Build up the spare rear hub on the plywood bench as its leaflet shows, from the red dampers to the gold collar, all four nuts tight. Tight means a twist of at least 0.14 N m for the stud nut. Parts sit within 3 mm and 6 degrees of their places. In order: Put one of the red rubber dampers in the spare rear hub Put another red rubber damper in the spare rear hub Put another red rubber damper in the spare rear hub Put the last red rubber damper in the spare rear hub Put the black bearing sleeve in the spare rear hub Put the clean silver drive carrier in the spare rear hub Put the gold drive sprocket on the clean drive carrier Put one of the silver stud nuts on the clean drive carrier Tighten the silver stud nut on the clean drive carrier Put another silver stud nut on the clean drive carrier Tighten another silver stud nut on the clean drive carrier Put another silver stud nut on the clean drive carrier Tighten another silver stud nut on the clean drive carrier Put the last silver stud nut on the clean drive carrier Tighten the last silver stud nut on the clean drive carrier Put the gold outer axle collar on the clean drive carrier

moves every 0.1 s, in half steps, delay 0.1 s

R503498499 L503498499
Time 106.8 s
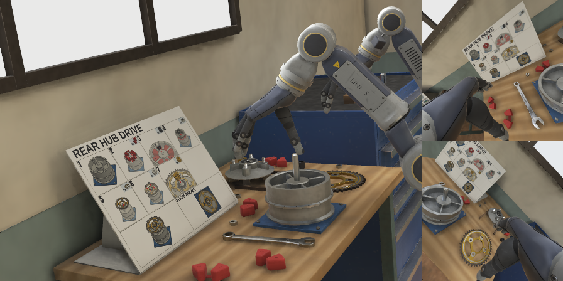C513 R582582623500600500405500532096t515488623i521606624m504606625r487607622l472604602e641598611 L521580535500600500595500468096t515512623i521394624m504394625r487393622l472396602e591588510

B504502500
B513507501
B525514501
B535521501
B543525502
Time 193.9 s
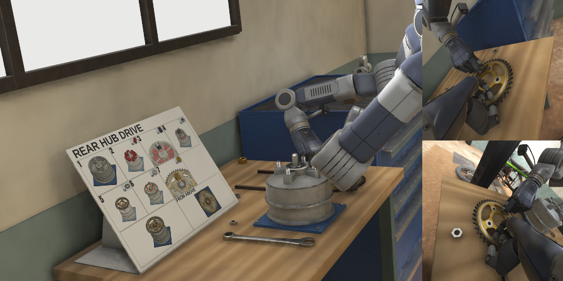C513 R563636654500600500532500405005t518534606i518564608m506544569r490541562l479540556e621573653 L575637616500600500531500405005t517467606i520437608m506456565r490459557l479460552e554584518

R503498499i501490495l500500499
Rt501508497m500500499r500501499
Rt501509496i501489494m500500499r500501499l500500499 Lr500498499l500499499
hold
Rt501510495i502487493m500500499r499500499
hold
Rt502511495i503486493m500500498r500500499l501501499
hold
Rt502512494i503485492r500501498
hold
Rt501514493i502484491m500501499l500500499
R503496499 L501498496t505484492
R501490498t502515492i503483490r500500499 L501492496
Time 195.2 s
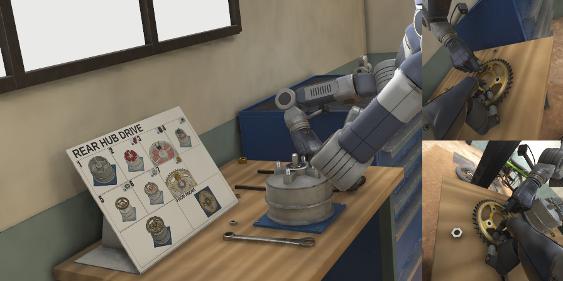C513 R563636654500600500532500405005t517534606i518564608m506544565r490542558l479541553e621573653 L575637616500600500531500405006t517467606i520437608m506455563r490457556l478458551e553584518

R501478498 L501480496
R501464498t503516491i504482489m500500499l500501499 L501464498
R499448496 L499448496
R497434490500502500500i504481488m500500499r500501499e504470518 L497434490
R493424483e505450529 L493424483500500500500
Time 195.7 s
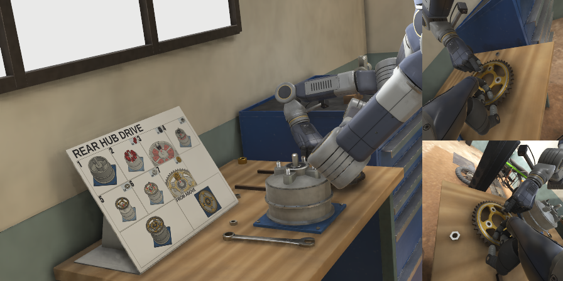C513 R563630654500600500532500405006t517534606i517564609m506545564r490542557l478542552e622572654 L575630616500600500531500405005t517466606i520437609m506455563r490457556l478458551e552583518

R491420476500504500500e502444530 L488420475500502500500
R486420468e497442527 L481422464500504500500
R481424458498504499500e492442523 L475426456500504500500t505484491i502519488
R477430450498506499500e483448518 L469434447500504500500
R476436445500506500500e482466509 L467438442500504500500
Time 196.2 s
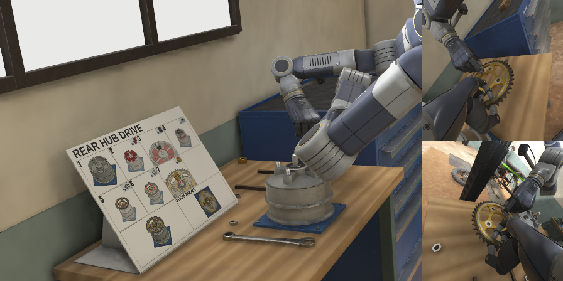C513 R559610647500600500529500404005t518534607i519564609m506545563r490543556l478542551e622557662 L570610609500600500528500404005t517466606i519437609m506455563r490457556l478458551e545578514

R474442440500506500500e476480502 L464444437500504500500
R471446437500508500500e471486499 L461450434500506500500e476486441
R470454433500508500500e467488497 L458456431500506500500e480488436
R469460430500508500500e464490494 L457462428500506500500e487492432
R468466428498508499500e458492492 L456470426500506500500e495496427
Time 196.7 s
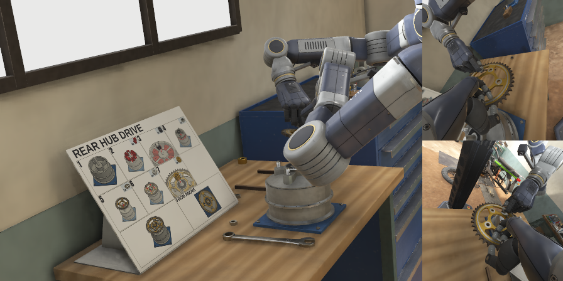C513 R551596631500600500523500403005t518534607i519564609m506545563r490543556l478542551e616551663 L560596592500600500522500402006t518467607i517436609m506455563r490457556l478458551e539574499

R466472427498508499500e457494490 L456474424500506500500e500498424
R466482425500508500500e454498486 L454484423500506500500e509502423
R466492425500508500500e455500483 L454494423498506499500e519506420
R467506430499508502500 L457508426500504500500e530512424
R471524437499506502500e462526474 L461526434500504500500
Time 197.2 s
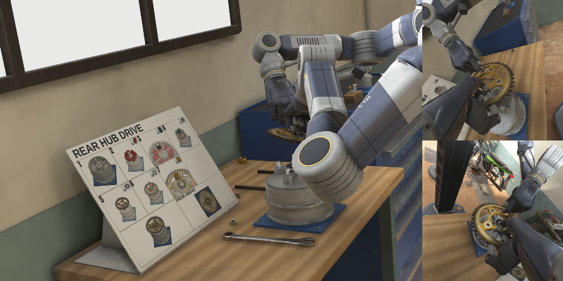C513 R541591611501600500516500401005t518534607i519564609m506545563r490543556l478542551e605550659 L547591572500600500515500401006t518467607i518437609m506455563r490457556l478458551e541575477

R479536451500504500500 L471538448500504500500
R488538468500504500500 L480540466
R495530484 L491530482498500499500
L498514493
hold
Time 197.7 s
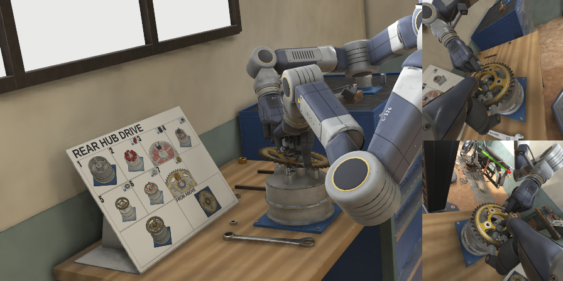C513 R536600600500600500512500401005t517534607i519564609m506545563r490543556l478542551e599556654 L540600560500600500511500401006t519467607i517436609m506455563r490457556l478458551e550580464

R504498501 L500500500
hold
R502498501499500496500 L500500500501498496500
R501498503500500487500 L500500500502498488500
R501500503502500482500 L497502501502498482500
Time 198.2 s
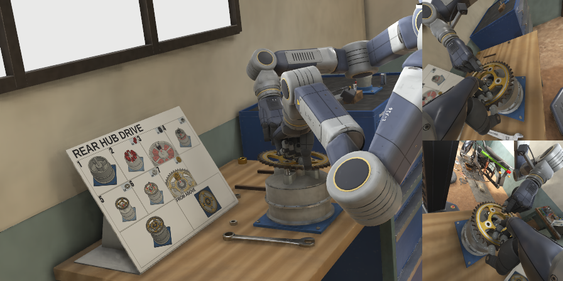C513 R536600600501600500512499401005t517534607i519564609m506545563r490543556l478542551e599557654 L540600560501600500511500401006t519467607i517437609m506455563r490457556l478458551e551580464

R501504503502502482500 L497504501502500482500
R503506503503502486500 L500508500501500485500
R504508501503500492500 L502510501
R504510501t504516490m500500499r500500499 L502512501
R504512501 L503516499
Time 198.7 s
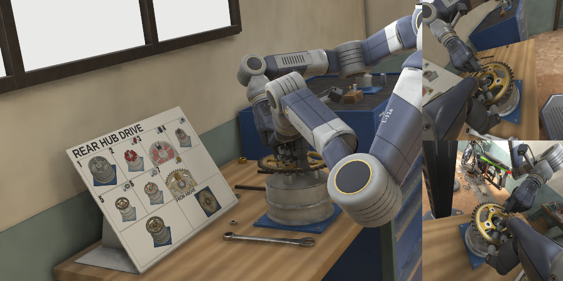C513 R536602600515599501511500401005t517534607i519564609m506545563r490543556l478542551e594556651 L540602561515599501510500400006t519467607i518437609m506455563r490457556l478458551e551581465

R504512501 L503514499t503484492i504519487
R502510501 L501512498
R502506501 L500508500
hold
hold
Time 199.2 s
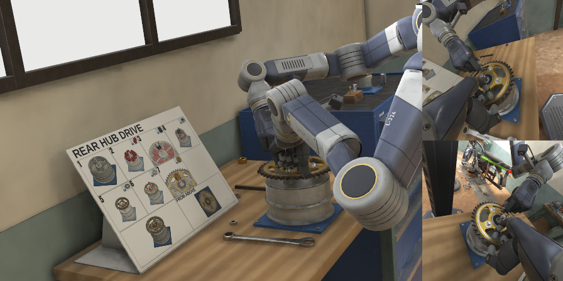C513 R536605600515599501511500401005t518534607i519564609m506545562r490543556l478542551e594557651 L540605561515599501510500400005t520466607i519436609m506455563r490457556l478458551e553583465

Rt502509496i501490495 Lt501492496i501511494
Rt499500500i500499500 Lt501500500i500501500
Rt500498500i500501500 Lt500502500i500498500
Rt500497500i500503500 Lt500503500i500497500
Rt500495501i500504500 Lt500505501i500495500
Rt499493501i499505500m500499503r500499502l500499501 Lt499507501i499494500m500501503r500502502l500501502
Rt500493501m500499507r500497503l501498505 Lt498506501i498496499m500501507r500501504l500501503
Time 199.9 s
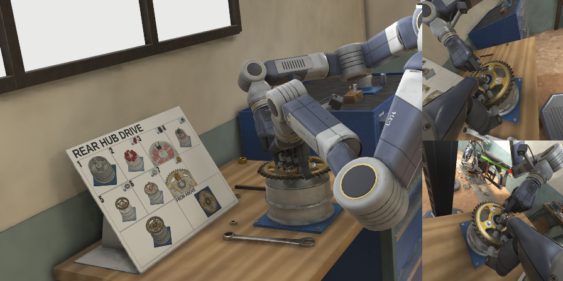C513 R536605600515599502511500401011t517530607i519567609m506545563r490543556l478542551e594557651 L540606561515599501511500401011t520470607i519433609m506455563r490457556l478458551e553583465

Rt500495500i499501499m500498507r500498506l500499503 Li498499499m500502507r500502507l501502506
Rt500498499i499500499m500500506r500499503l501498503 Lt498502499m500500506l501501504
Ri499500499m500500505r500500502l501498503 Lm500500505r500500504
Rr500500502 Lr500500502l500500502
Rl500500502 L503498499r500500502
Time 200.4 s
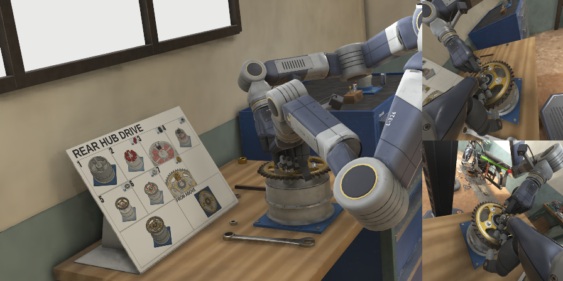C513 R536605600515599501511500401017t517525607i517570608m506543573r490540561l479538557e594557651 L540606561515599501511500401017t517476607i517430608m506457573r490459563l478460556e553583465

R503498499m500500501r500500502 Ll500500502
Rr500500502l500500501 Lr500501501
R503490499r500500502l500500502e497490503 L501490498r500501501
R502478501r500500502e494484504 L501478498l501501501
R505464504500504500500e500486506 L497464503
R509452510499510502500e514484515 L487452506500504500500
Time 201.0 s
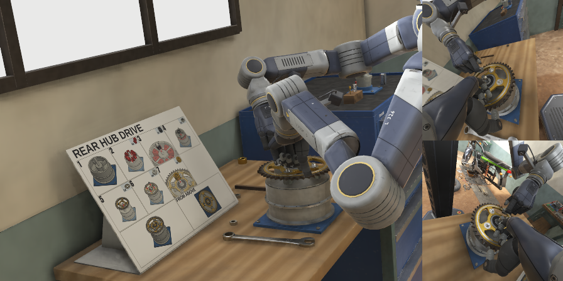C513 R536602600515599502511500401017t517525607i517570608m506543574r490540565l478539560e594556651 L540602561515599501511500401017t517476607i517430608m506457574r490460566l479461559e552582465

R523446527499524502500e543486529 L467456516501510503500
R538448549501542504500e583492543 L440470533500518506500
R553454569500560506500e621500548 L419492544499524510500
R563462583501572509500e647504540 L405516550501526511500
R569470589503578510500 L400536551502528511500
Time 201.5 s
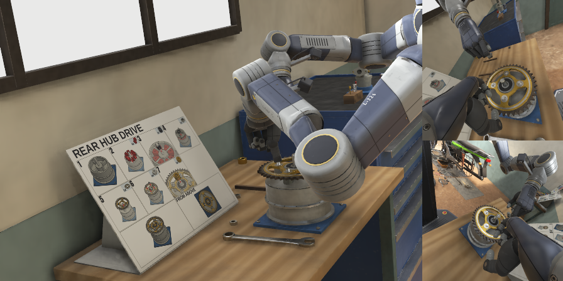C513 R545589613510599497473500404017t517525607i517570608m506543574r490540566l478539560e612553661 L524596569510600499495499400017t517476607i517430608m506457574r490460566l479461559e540572473

R571476590504580508500 L404554547502526511500
R568482585504578506500e643506483 L415570539503524510500
R563488581507574504500e628502472 L430580531504520508500
R553496567508564503500e600504468 L451580521504514508500
R541502548506548502500e568504473 L471566511
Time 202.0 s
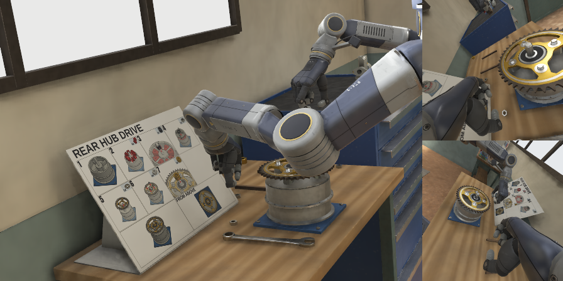C513 R563584637501600498415500447017t517525607i517570608m506543574r490540566l478539560e653555660 L501613581502600500473500404017t517476607i517430608m506457574r490460566l479461559e534567493

R524504529504528501500e536502483 L487544502501502504500
R511500512 L497520497
hold
R501498496500500500500 L501500496500500500500
hold
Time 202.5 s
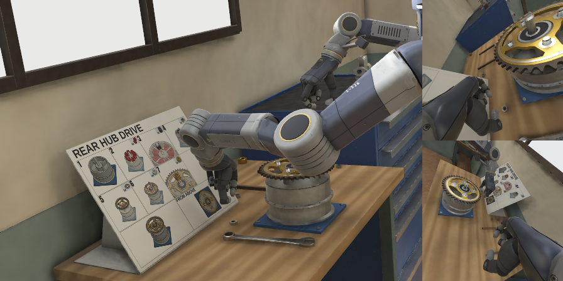C513 R567585642500600500407499463017t517525607i517570608m506543574r490540566l478539560e664556655 L498621582500600500471500404017t517476607i517430608m506457574r490460566l479461559e535568498

hold
L501512498500498500500t500498499i500502499
L501530498500494500500t500495498i501505498m500500499r500500499l500500499
L501544496500492500500t500498499i500502499m500499500r500499500l500500501
L499548496500492500500t500496499i500504499m500500498r500499499l500500499
L501544496t500501501i500499501m500500501r500500501l500500501
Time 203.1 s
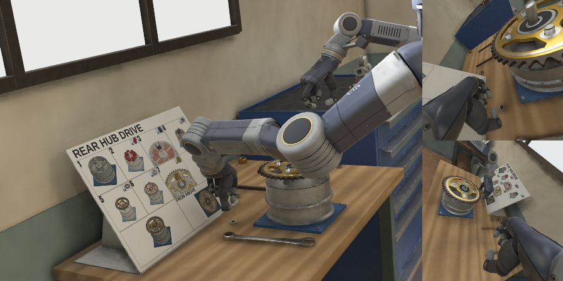C513 R567585642500600500407499463017t517525607i517570608m506543574r490540566l478539560e664556655 L498627582500600500475500403012t517473605i518434607m506457573r490460565l479461559e536570498

L503538497
L503528499
L501518498
L501508496
hold
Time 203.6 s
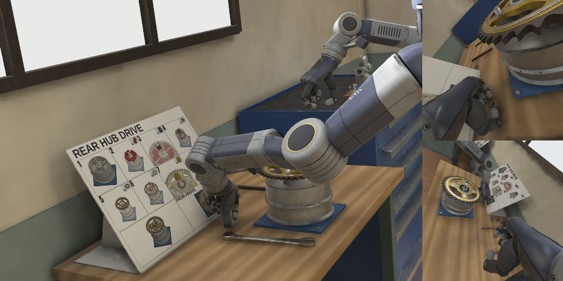C513 R567585642500600500407499463017t517525607i517570608m506543574r490540566l478539560e664556655 L497636582500600500476500403013t517473606i518433607m506457574r490460566l479461560e538573501

hold
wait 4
L503498497t500495500i500505500
hold
Li500505500
Li500505500
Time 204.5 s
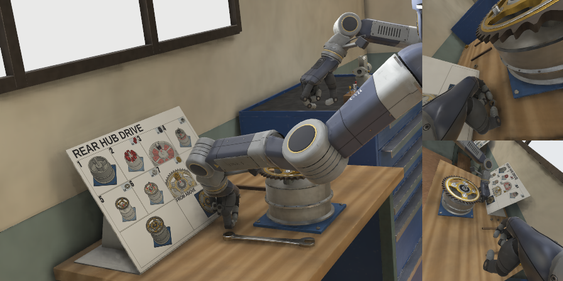C513 R567585642500600500407499463017t517525607i517570608m506543574r490540566l478539560e664556655 L498637581500600500476500403007t517469606i518437608m507457574r490460566l479461560e539574500

Lt500499500i500505500
Lt500501500i500501500
L501498498t500500499i500501499m500500499r500500499l500500499
Lt501497498i501503498m500500497r500500497l501500497
Lt501496498i501504498
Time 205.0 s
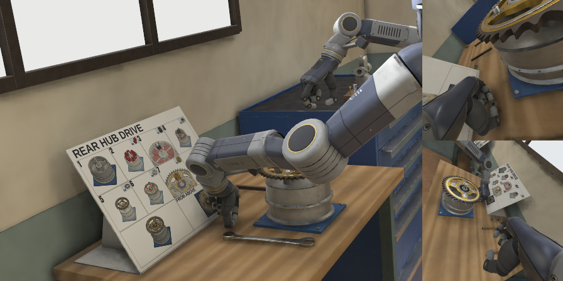C513 R567585642500600500407499463017t517525607i517570608m506543574r490540566l478539560e664556655 L498637581500600500476500403006t517469606i518440608m507457574r490460566l478461559e539573500

Lt501495498i501505498m500500497r500500497l501499497
Li501506498m500500497r500500497l501500497
Lt500495498m500500497r500500497l500500498
Lm500500497r500500497l500500498
L501494498m500500497r500500497l500500498
